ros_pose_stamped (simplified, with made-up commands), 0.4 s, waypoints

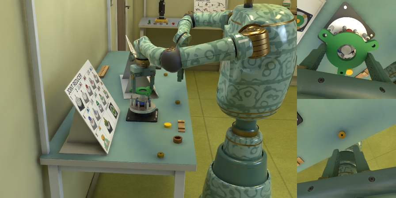R 330 -161 960, 0 -1 -100, -22 -98 1, 29. L 502 26 958, 0 -1 -100, -84 -55 1, 83. Base. Camera 307 1572 1538, 10 -92 -37, -99 -11 2
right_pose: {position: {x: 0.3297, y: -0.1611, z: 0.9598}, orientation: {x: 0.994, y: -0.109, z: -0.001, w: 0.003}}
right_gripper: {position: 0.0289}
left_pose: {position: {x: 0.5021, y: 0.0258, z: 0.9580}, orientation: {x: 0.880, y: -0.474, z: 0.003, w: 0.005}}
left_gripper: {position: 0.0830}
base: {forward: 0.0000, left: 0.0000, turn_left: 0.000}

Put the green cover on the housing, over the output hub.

right_pose: {position: {x: 0.3296, y: -0.1609, z: 0.9599}, orientation: {x: 0.994, y: -0.109, z: -0.001, w: 0.003}}
left_pose: {position: {x: 0.5020, y: 0.0260, z: 0.9479}, orientation: {x: 0.880, y: -0.474, z: 0.005, w: 0.006}}
left_gripper: {position: 0.0731}
base: {forward: 0.0000, left: 0.0001, turn_left: 0.000}
